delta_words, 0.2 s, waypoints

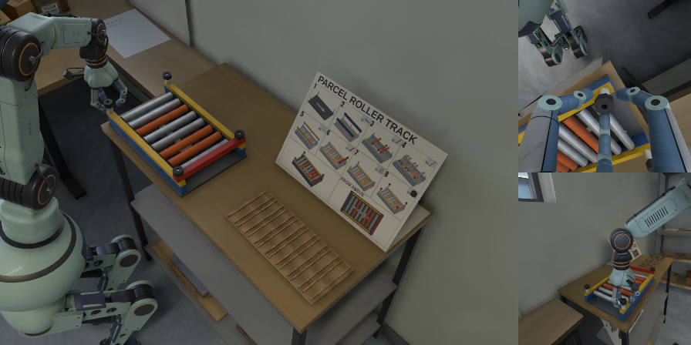R -462 1011 1185, -1 100 0, 36 0 93, 40, tips 0 -28 147, 25 14 147, -24 14 146. Base. Camera 1108, 0 75 66, 100 0 0

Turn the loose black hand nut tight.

R left 1 away 2 ccw 30 close 1t500500500i500500500m500500500 B500500500
